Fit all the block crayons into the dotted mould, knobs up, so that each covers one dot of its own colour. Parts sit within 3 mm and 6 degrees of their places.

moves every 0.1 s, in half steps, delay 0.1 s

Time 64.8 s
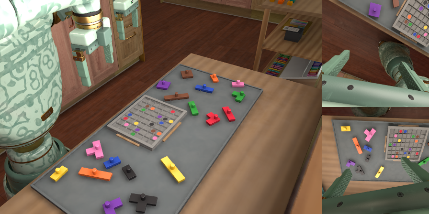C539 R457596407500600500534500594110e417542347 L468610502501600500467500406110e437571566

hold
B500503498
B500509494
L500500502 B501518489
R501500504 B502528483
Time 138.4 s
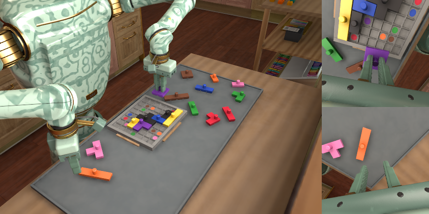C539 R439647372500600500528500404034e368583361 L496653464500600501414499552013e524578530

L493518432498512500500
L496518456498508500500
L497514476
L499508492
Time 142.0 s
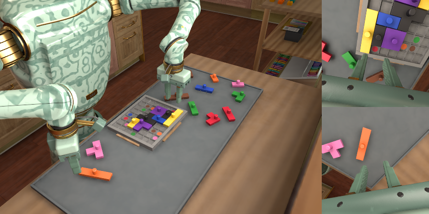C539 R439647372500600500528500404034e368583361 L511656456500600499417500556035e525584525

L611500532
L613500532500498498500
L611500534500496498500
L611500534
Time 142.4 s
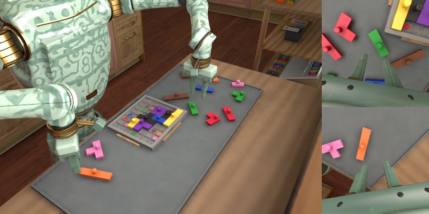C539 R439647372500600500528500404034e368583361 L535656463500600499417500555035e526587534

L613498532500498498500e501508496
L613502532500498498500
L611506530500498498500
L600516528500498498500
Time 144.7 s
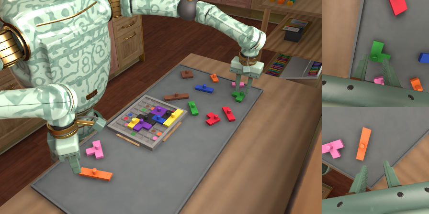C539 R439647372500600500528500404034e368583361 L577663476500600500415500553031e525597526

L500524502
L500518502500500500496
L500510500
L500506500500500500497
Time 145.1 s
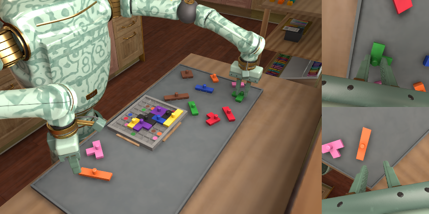C539 R439647372500600500528500404034e368583361 L577667476500600500415500553023e525599525

hold
L500506500500500500496
hold
L500506502500500500496
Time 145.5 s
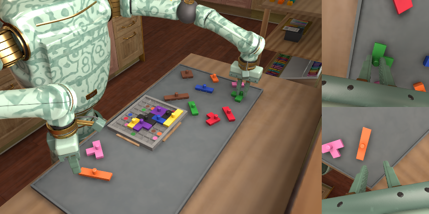C539 R439647372500600500528500404034e368583361 L577667476500600500415500553016e525599525

hold
L500506502500500502497
hold
L500506500500500500497
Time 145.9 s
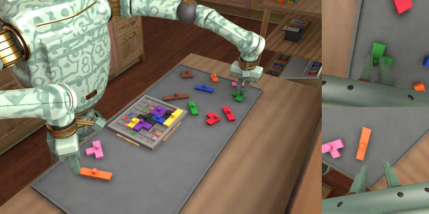C539 R439647372500600500528500404034e368583361 L577667476500600500415500553013e525600524

hold
L498506500500500500497
hold
hold
L500494502
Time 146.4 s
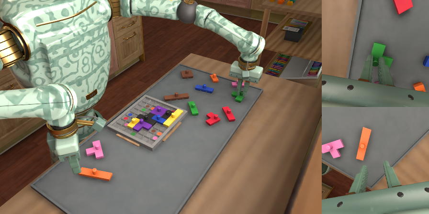C539 R439647372500600500528500404034e368583361 L577667476500600500415500552012e525599525

L498480500
L494458497500502500500
L483444492500508500500e504464514
L457442479500520500500e505460520
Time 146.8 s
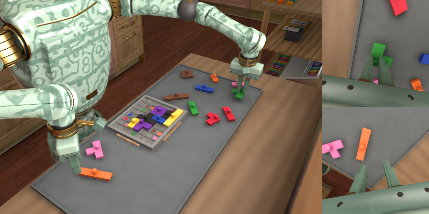C539 R439647372500600500528500404034e368583361 L576662475500600500415500553012e525597526

L433452464500530500500e503466522
L414468455500538502500e500476516
L403484450500544502500
L401494448500546502500
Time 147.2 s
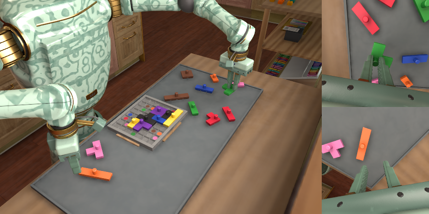C539 R439647372500600500528500404034e368583361 L562654468500600500429500571012e526590530

L400498446500546500500
L400498446498544502500
L400500446498544502500
L401500448500546502500
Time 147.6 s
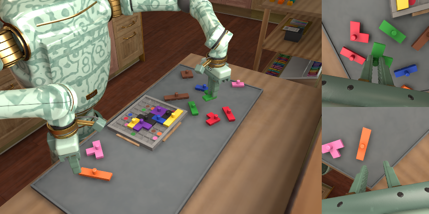C539 R439647372500600500528500404034e368583361 L542653456500600500456500590012e525590527

L400500446500546500500e492498453
L400498446500544500500e489496449
L401498448500544500500e485498445
L403498448498544502500e483502442
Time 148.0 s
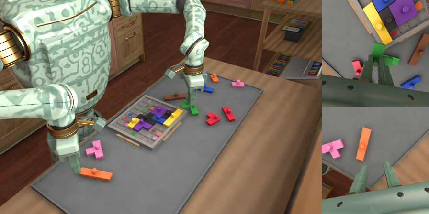C539 R439647372500600500528500404034e368583361 L521653445501600500487500599012e524589518

L403498448498544502500
L403500448500544502500
L402498446500546500500
L402500446498546500500
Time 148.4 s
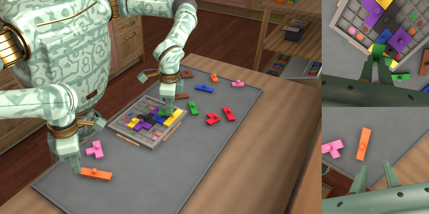C539 R439647372500600500528500404034e368583361 L501653434500600500519500598012e519590505

L403504448498544500500
L414510455498538500500
L426516461500532500500
L450516474500522500500
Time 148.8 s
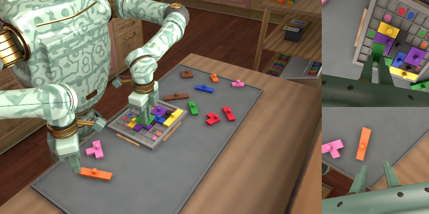C539 R439647372500600500528500404034e368583361 L482655423500600500547500588012e511593491

L474512487498512500500
L492506497
hold
hold
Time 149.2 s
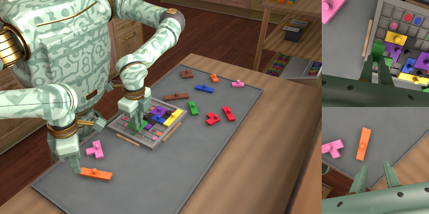C539 R439647372500600500528500404034e368583361 L477657421500600500554500584012e507595486

hold
L500508498
L502518498
L500526498
L500526500
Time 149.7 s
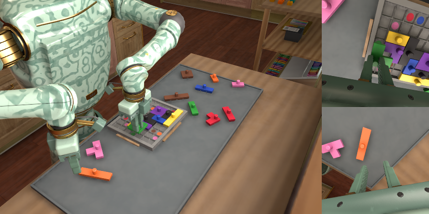C539 R439647372500600500528500404034e368583361 L477660420500600500554500584012e507597486

L498520500
L500514502
L501508504
L501506504
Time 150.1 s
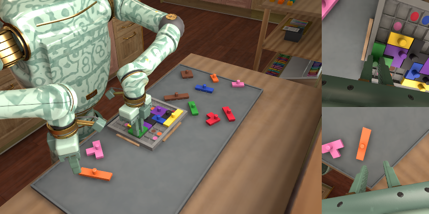C539 R439647372500600500528500404034e368583361 L477664420500600500554500584012e507600486

L498508502
L498510500
L498506500
hold
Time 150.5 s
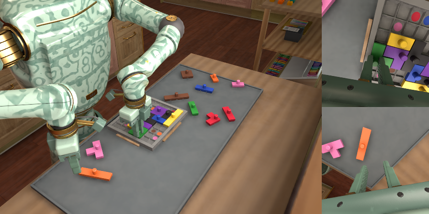C539 R439647372500600500528500404034e368583361 L477666421500600500554500584012e507601486

hold
L500502500502500500506
hold
hold
hold
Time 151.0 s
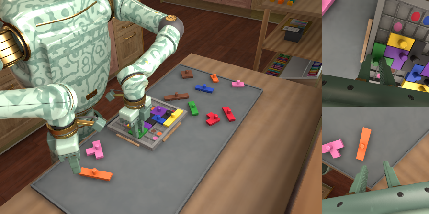C539 R439647372500600500528500404034e368583361 L477666420500600500554500584019e506601486

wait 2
L500484502
L500466502
L505452509
L513452523500500500516
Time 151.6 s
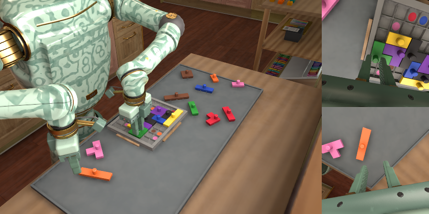C539 R439647372500600500528500404034e368583361 L477661421500600500554500584018e507599486

L528468547
L543488571
L551498586
L554500590
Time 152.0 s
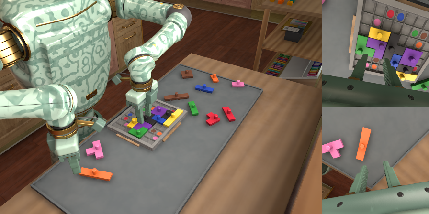C539 R439647372500600500528500404034e368583361 L484656431500600500554500584034e513594494

L554500592500498502500
L554500592
L554502592
L554502592
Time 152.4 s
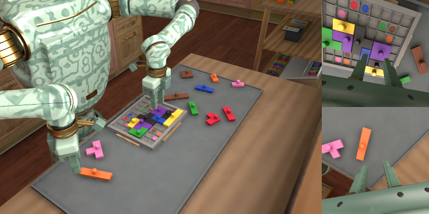C539 R439647372500600500528500404034e368583361 L495656450500600499553501585034e523594514

L554504592
L554506590502498500500
L551516580
L541524567
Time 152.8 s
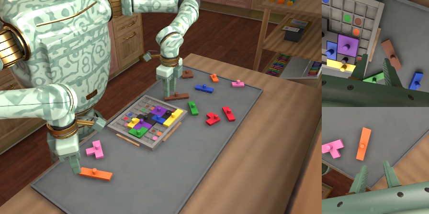C539 R439647372500600500528500404034e368583361 L506657468500600499552501585034e526595536

L526526545
L515520524
L505510509
hold
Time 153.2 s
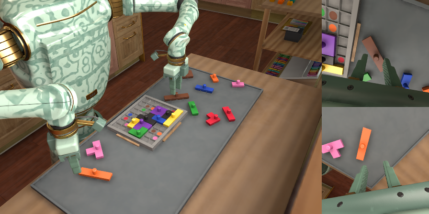C539 R439647372500600500528500404034e368583361 L512662477499600500553500585034e525598547

hold
L500510500500500500496
L502520502
L502528502500500500496
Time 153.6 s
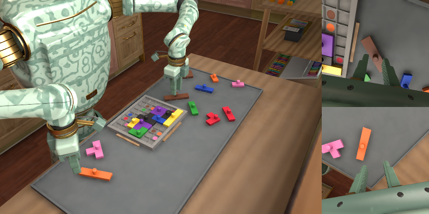C539 R439647372500600500528500404034e368583361 L512663477500600500553500585030e525599547

L502526500
L500518500500500498496
L498510500
L498504500500500500497
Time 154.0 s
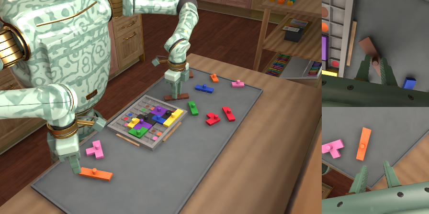C539 R439647372500600500528500404034e368583361 L512668477500600500553500585022e525602547

hold
L500504502500500502496
hold
L500504502500500500496
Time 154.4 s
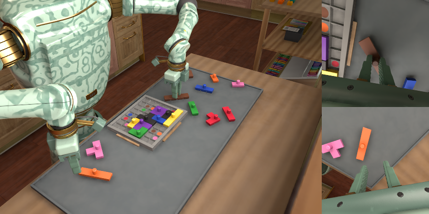C539 R439647372500600500528500404034e368583361 L512668477500600500552500585016e525602547

hold
L500504500500500500497
hold
L500504500500500500497
L500504500500500500497
hold
L500504500500500500497
hold
L500498500
L500488500
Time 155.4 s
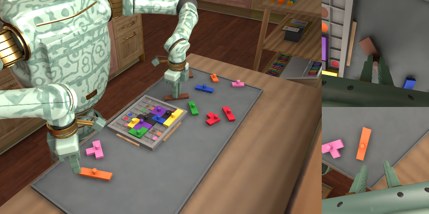C539 R439647372500600500528500404034e368583361 L512668477500600500553500585012e525602547

L498468498500498500500
L495450493500496500500
L486444472500486500500
L473448443500474500500
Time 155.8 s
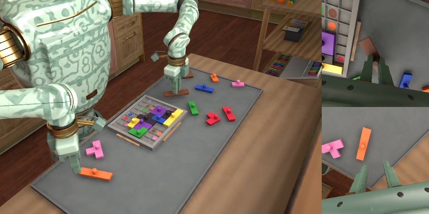C539 R439647372500600500528500404034e368583361 L512661476500600500551500586012e525599547

L461460418500464500500e505458409
L454476405500458500500
L451490399500454500500
L451496397500454500500
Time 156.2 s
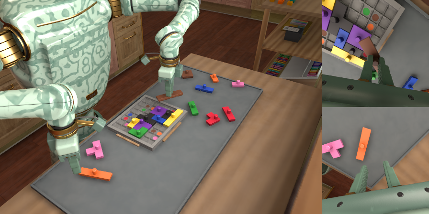C539 R439647372500600500528500404034e368583361 L504654458500600500526500597012e526591530

L451500397500454500500
L451502397500454500500
L454508405500456500500
L459514415498460500500
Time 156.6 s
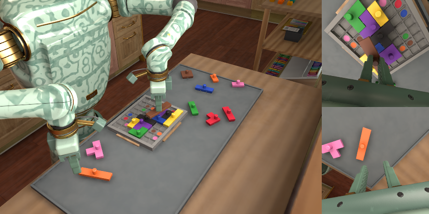C539 R439647372500600500528500404034e368583361 L494654437500600501493499600012e520588506

L470518435498470500500
L481516462498482500500
L492510483
L497504494498498498500
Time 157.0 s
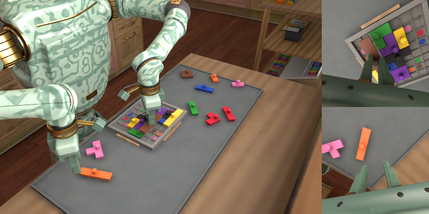C539 R439647372500600500528500404034e368583361 L488657425500600501474499597012e512589493

hold
hold
hold
hold
L500500502
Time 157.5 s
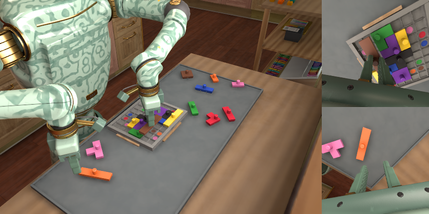C539 R439647372500600500528500404034e368583361 L488658425500600500474500597012e512589492

hold
L500500502
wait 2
L500508498
L501518496
L502524498
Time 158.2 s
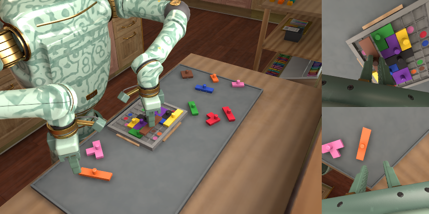C539 R439647372500600500528500404034e368583361 L488659425500600500474500597012e512590492

L500522500
L500518500500498500500
L500512500
L501508504
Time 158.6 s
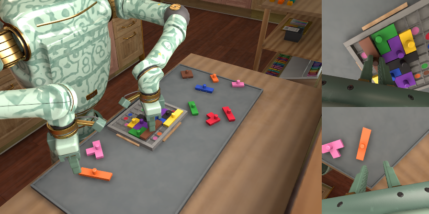C539 R439647372500600500528500404034e368583361 L488663424500600500474500596012e512593491

L501508506
L499508504
L498508500
L498506500
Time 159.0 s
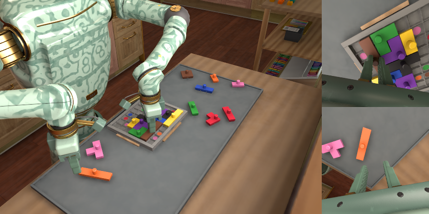C539 R439647372500600500528500404034e368583361 L488665425500600500474500596012e512594492

hold
hold
L500502502500500500506
hold
hold
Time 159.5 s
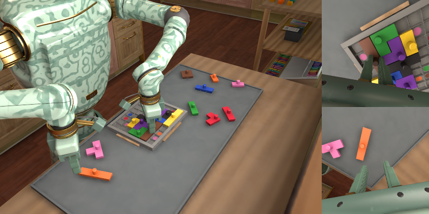C539 R439647372500600500528500404034e368583361 L488666425500600500474500596019e512595492

hold
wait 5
L500484500
L502466502
L511452505500502500500
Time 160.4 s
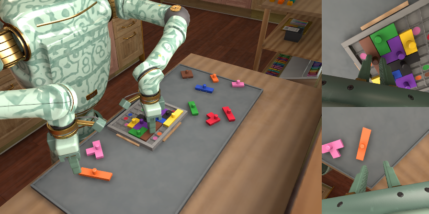C539 R439647372500600500528500404034e368583361 L488664425500600500474500596018e512594492

L526454511500504500516
L557470519500506500500
L586488529500510500500
L606498537500512500500
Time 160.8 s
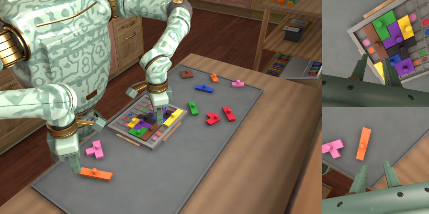C539 R439647372500600500528500404034e368583361 L497656428500600500477501597034e514590496

L612500538500514500500
L612500538500514500500
L612500538500514500500
L611500536500512500500
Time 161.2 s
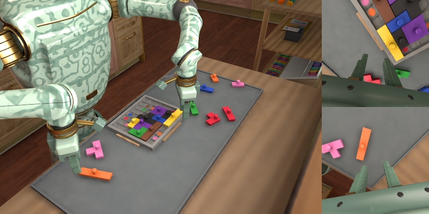C539 R439647372500600500528500404034e368583361 L520656436499600500487500599034e520593507

L612500538500512498500
L612502538500514498500e505508520
L611506536500514498500e501508506
L601514532500512498500
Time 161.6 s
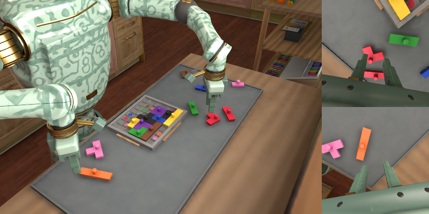C539 R439647372500600500528500404034e368583361 L543657444499600500496500600034e522595513

L582524528500510498500
L555524517
L529518508500502498500
L510508501
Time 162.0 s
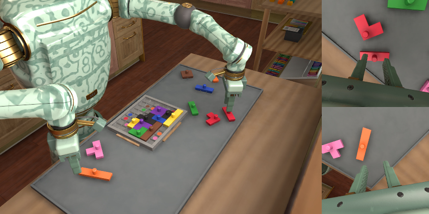C539 R439647372500600500528500404034e368583361 L558661449499600500502500600034e521599511

L502502500
hold
hold
hold
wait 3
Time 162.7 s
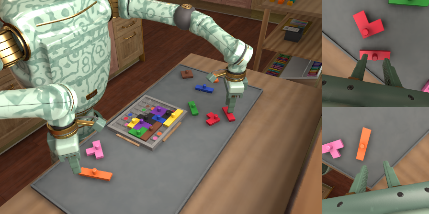C539 R439647372500600500528500404034e368583361 L559662449500600500502500600034e521600510

hold
L498508498500500500496
L498518498
L498526500500502500496
L500524500
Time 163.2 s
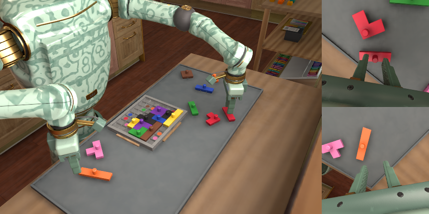C539 R439647372500600500528500404034e368583361 L559665449500600500502500600026e521601510

L500516500498500500496
L500510500
L498504502500500500497
hold
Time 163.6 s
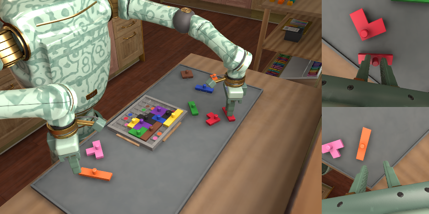C539 R439647372500600500528500404034e368583361 L559667449500600500503500600019e520603509

hold
L500504500500500500496
hold
L498504500500500500496
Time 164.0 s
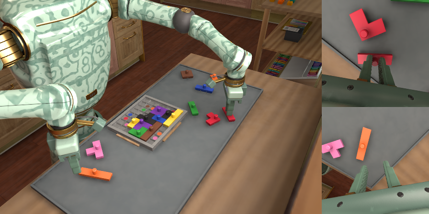C539 R439647372500600500528500404034e368583361 L559667449500600500503500600015e520603509

hold
L498504500500500500497
hold
L498504500500500502497
hold
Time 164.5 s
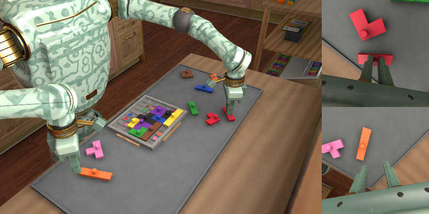C539 R439647372500600500528500404034e368583361 L559667449501600500503500600013e520603510

L498504500500500500497
hold
hold
L498492500
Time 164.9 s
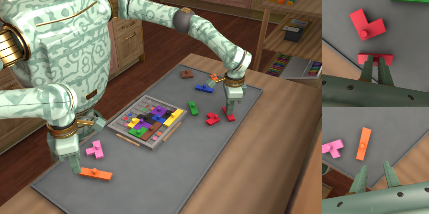C539 R439647372500600500528500404034e368583361 L559667449501600500503500600013e520603510

L498478500
L494458501500496500500
L482448504500492500500
L453444508500482500500
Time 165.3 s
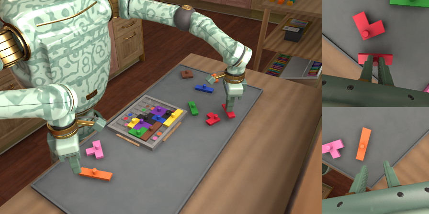C539 R439647372500600500528500404034e368583361 L558662449500600500501500600013e521601511

L423452514500470500500e519456552
L400468519502460502500
L388486520502454502500
L383496519500454502500
